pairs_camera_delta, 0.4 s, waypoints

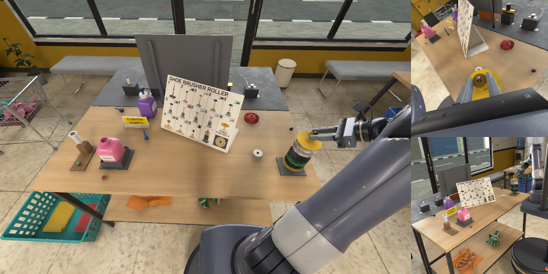R 419 -10 650, -64 6 76, 57 -62 53, 31. Base. Head 2 50. Camera 733, 0 -65 -76

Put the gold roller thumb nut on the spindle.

position x=+1 y=+3 z=+4 grip=-10 | base forward=+0 left=+0 turn_left=+0.0
